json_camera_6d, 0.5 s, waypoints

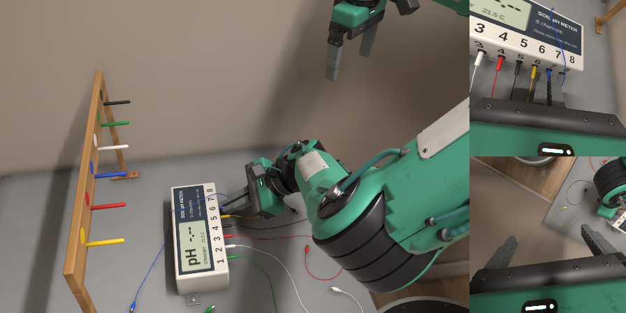R 220 -183 816, 0 73 68, -68 50 -53, 110. L -12 104 896, -75 44 50, -14 -84 52, 4. Camera 1519, 0 -73 -68
{"right": {"position": [0.220, -0.183, 0.816], "rotation": [0.731, 0.463, -0.501, -0.683, 0.501, -0.532], "gripper": 0.110}, "left": {"position": [-0.012, 0.104, 0.896], "rotation": [-0.647, -0.321, -0.691, -0.142, -0.840, 0.523], "gripper": 0.004}}

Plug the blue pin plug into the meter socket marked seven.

{"right": {"position": [0.219, -0.183, 0.816], "rotation": [0.731, 0.464, -0.501, -0.683, 0.501, -0.532], "gripper": 0.110}, "left": {"position": [-0.012, 0.104, 0.895], "rotation": [-0.644, -0.324, -0.693, -0.140, -0.841, 0.523], "gripper": 0.000}}
